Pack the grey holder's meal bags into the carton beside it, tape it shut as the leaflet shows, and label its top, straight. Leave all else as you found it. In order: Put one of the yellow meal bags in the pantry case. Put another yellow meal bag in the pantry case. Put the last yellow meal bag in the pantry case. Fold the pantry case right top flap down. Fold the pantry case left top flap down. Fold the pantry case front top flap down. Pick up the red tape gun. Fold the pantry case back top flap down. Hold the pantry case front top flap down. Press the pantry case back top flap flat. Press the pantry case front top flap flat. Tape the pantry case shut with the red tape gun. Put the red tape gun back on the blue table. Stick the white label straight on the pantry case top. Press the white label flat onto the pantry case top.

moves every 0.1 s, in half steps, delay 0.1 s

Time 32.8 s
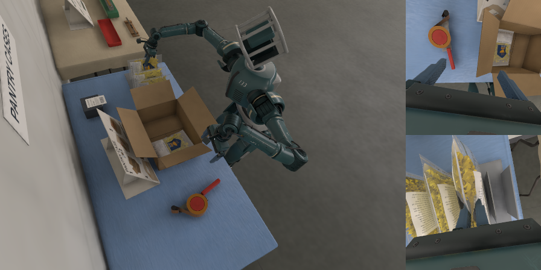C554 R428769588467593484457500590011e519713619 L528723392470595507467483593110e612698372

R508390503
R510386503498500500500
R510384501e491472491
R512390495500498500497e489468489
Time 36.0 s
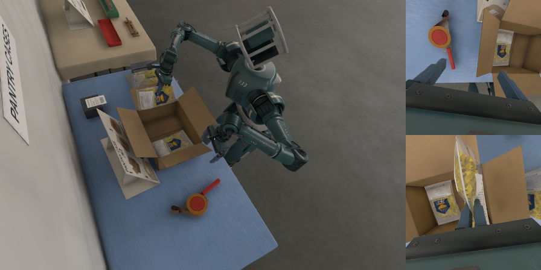C554 R462738489470594484455500589006e491694572 L528723392470595507467483593110e612698372

hold
hold
hold
hold
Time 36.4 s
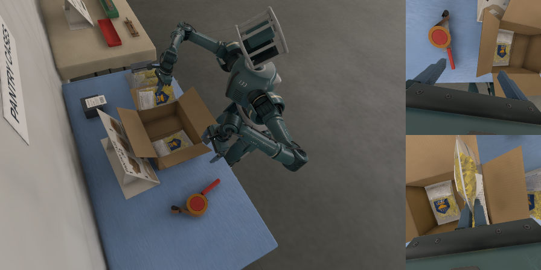C554 R462738489470594484455500589006e491694572 L528723392470595507467483593110e612698372

hold
R502540500
R502580500e494530504
R500598500e492538501
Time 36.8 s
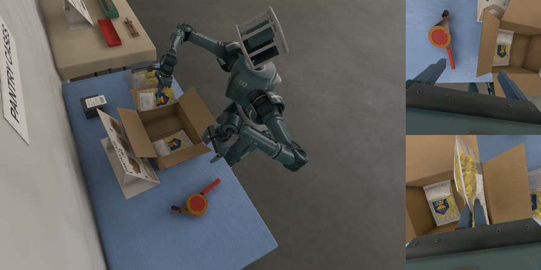C554 R462744489470594485455500589006e490695572 L528723392470595507467483593110e612698372

R500596500e492540499
R502596500e494538502
R502594500
R502594500
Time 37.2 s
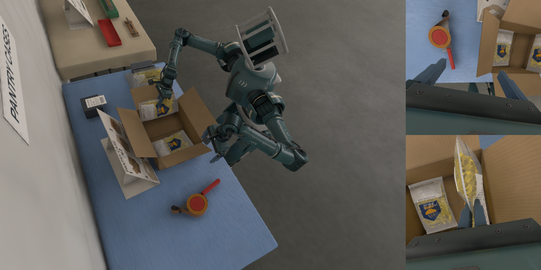C554 R462765489470594484455500589006e489704572 L528723392470595507467483593110e612698372

R502588498502500502500
R507572490514500507500
R511554481527500510500
R516540471532502508500
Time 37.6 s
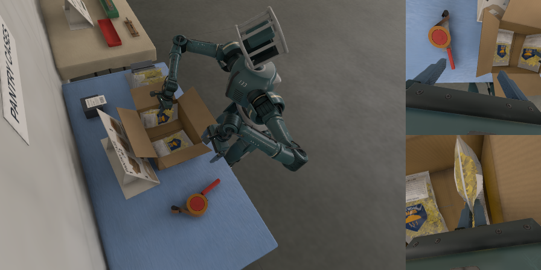C554 R463783488467594491455493589006e487713568 L528723392470595507467483593110e612698372

R518540469530502506500
R520538467528502504500e500508406
R520536467528504502500
R518536469526504502500
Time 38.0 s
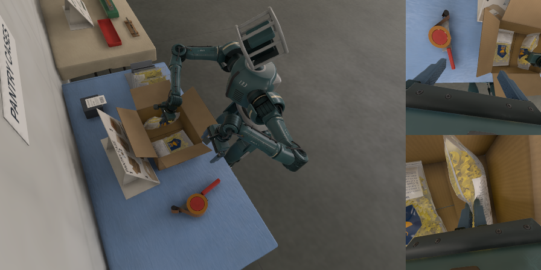C554 R467790480462592511457471586006e487715548 L528723392470595507467483593110e612699372

R516538469524502500500
R516536469522502499500
R516530469520504501500
R509520481512502501500
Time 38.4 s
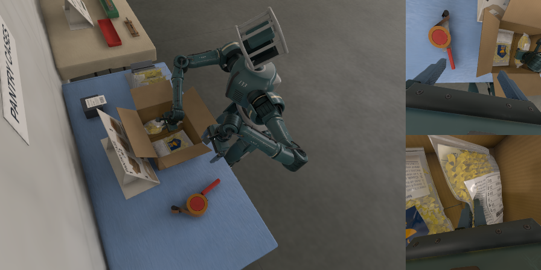C554 R471797473461588528459456580006e491720529 L528723392470595507467483593110e612699372

hold
hold
hold
hold
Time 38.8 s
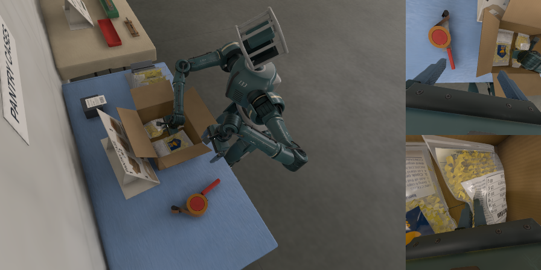C554 R472798471460586532460453578006e493722524 L528723392470595507467483593110e612699372

hold
R500500500500502500540
R502502498500502500540
R502502498500500500535
R502500498
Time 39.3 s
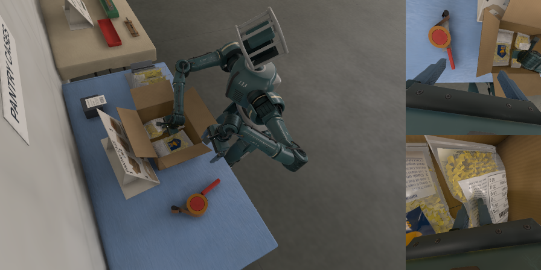C554 R472799471460586532460453579024e494722523 L528723392470595507467483593110e612699372

R502496494
R507488484
R512478477
R514470473498500500500
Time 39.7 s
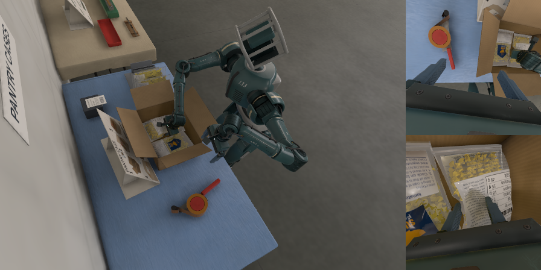C554 R473798470460586532460453579050e494722522 L528723392470595507467483593110e612699372

R512460473494500498500
R512436475486500493500e493460512
R511412481479500491500e484446533 Le502496500
R513402489475500490500e481444549
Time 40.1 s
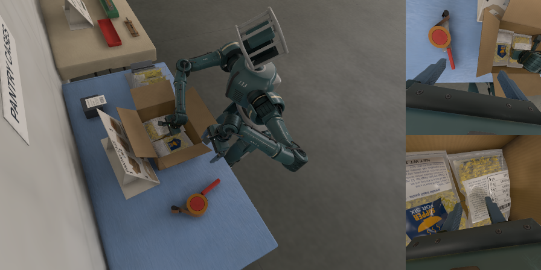C554 R476788464462589527459458581050e494717521 L528723392470595507467483593110e612699372

R512400495473498490500
R512400507471498488500
R513398521469500486500
R512398529469500486500
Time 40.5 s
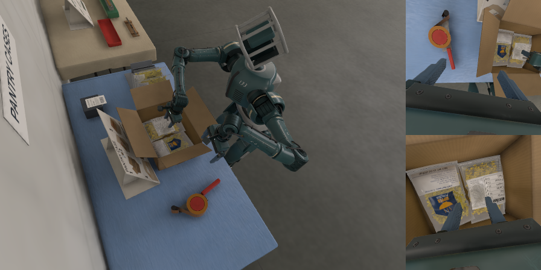C554 R478766463470595508456478587050e490706533 L528723392470595507467483593110e613698372

R512406531471500488500e494468584
R509440521482500493500e499478552
hold
hold
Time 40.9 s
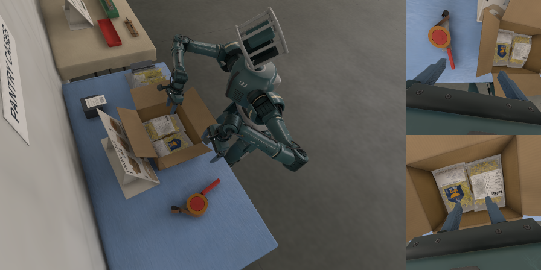C554 R481748469478597489455500589050e488700550 L528722392470595507467483593110e612698372

hold
hold
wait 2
R498502500
hold
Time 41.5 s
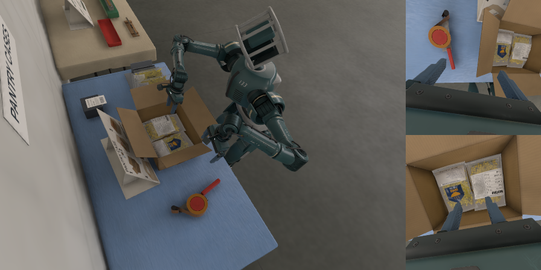C554 R481748469478597489455500589050e488700550 L528723392470595507467483593110e613698372

hold
hold
R487498547498500502512
R472496596498500504500
